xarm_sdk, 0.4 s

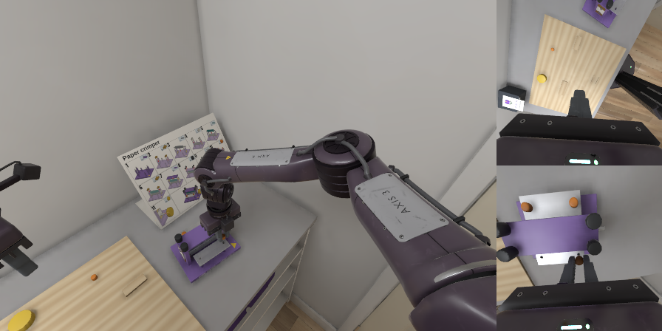R 560 -87 100, 0 0 -100, 34 -94 0, 15. L 442 268 350, -1 0 -100, -71 -70 1, 0. Base. Camera 138 -26 735, 73 -25 -64, -32 -95 0
right.set_servo_cartesian([560.4, -87.4, 100.3, -180.0, -0.2, 20.0])
right.set_gripper_position(115)
left.set_servo_cartesian([442.3, 267.9, 349.6, 179.5, 0.2, -45.4])
left.set_gripper_position(0)
base.move(0.0, 0.0, 0.0)

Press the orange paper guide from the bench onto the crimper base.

right.set_servo_cartesian([559.2, -86.3, 86.4, -180.0, -0.1, 20.0])
right.set_gripper_position(63)
left.set_servo_cartesian([442.4, 268.1, 349.6, 179.6, 0.2, -45.4])
left.set_gripper_position(2)
